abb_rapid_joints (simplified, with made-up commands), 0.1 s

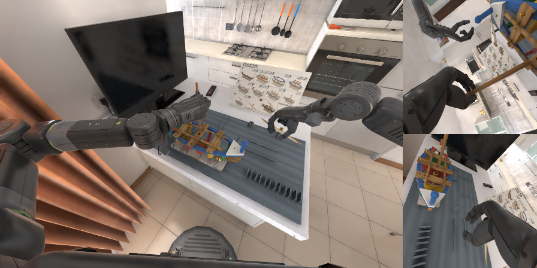R joints 86 73 -78 117 85 -61 12, 435 -266 1115, 0 0 -100, 84 55 0, 24, tips 15 27 124, 24 66 125, 6 66 125, -10 40 66, -22 39 60. L joints 82 48 -87 132 0 -43 1, 483 36 1215, 99 -6 -11, 6 100 -6, 8, tips 16 -35 124, 24 -58 125, 7 -58 125, -10 -43 56, -22 -42 51. Torso joints 394. Base. Head 3 47. Camera 71 3 1486, 68 3 -73, 5 -100 0
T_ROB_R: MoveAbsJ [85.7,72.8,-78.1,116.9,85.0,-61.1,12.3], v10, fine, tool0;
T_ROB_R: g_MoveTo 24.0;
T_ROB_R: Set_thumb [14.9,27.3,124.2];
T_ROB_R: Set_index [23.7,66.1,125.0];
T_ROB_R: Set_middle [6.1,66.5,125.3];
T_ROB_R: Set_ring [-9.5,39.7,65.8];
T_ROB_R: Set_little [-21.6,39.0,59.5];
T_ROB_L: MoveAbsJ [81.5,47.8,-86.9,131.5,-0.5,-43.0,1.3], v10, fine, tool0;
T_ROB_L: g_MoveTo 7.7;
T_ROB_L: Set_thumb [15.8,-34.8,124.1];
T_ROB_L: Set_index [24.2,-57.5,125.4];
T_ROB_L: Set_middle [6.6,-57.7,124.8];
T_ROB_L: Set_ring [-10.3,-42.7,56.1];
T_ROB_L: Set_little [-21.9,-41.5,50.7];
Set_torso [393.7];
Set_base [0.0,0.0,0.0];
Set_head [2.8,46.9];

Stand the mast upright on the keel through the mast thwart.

T_ROB_R: g_MoveTo 23.4;
T_ROB_R: Set_thumb [14.9,27.3,124.0];
T_ROB_R: Set_index [23.6,66.2,125.0];
T_ROB_R: Set_middle [6.1,66.3,125.1];
T_ROB_R: Set_ring [-9.5,39.8,65.9];
T_ROB_R: Set_little [-21.5,39.0,59.5];
T_ROB_L: MoveAbsJ [80.6,47.8,-86.8,131.4,-1.6,-42.9,1.6], v40, fine, tool0;
T_ROB_L: g_MoveTo 0.0;
T_ROB_L: Set_thumb [16.8,-43.2,121.8];
T_ROB_L: Set_index [22.6,-52.9,123.6];
T_ROB_L: Set_middle [6.3,-53.4,123.0];
T_ROB_L: Set_ring [-10.7,-42.2,56.0];
T_ROB_L: Set_little [-21.2,-40.7,51.1];
Set_head [2.8,46.8];
